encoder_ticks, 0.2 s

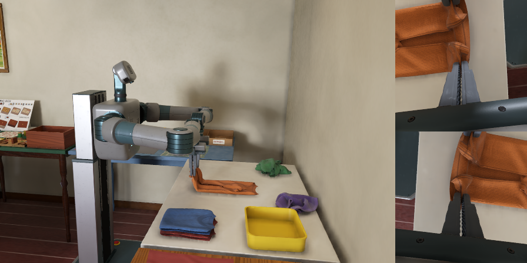R joints 91 31 -92 127 -91 81 6, 457 -60 880, 0 14 -99, 100 1 0, 4. L joints 84 31 -83 127 87 -88 5, 457 64 881, 0 -14 -99, -100 0 0, 4. Torso joints 623. Base. Camera 688 -1675 1472, -13 97 -22, 99 13 2
3087,2403,1006,3493,1013,2968,2112,4,3008,2406,1101,3495,3042,1046,2109,4,623,0,0,2048

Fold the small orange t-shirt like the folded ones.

3101,2400,1021,3426,1045,2980,2047,6,3026,2403,1114,3428,3069,1037,2047,0,623,0,0,2048
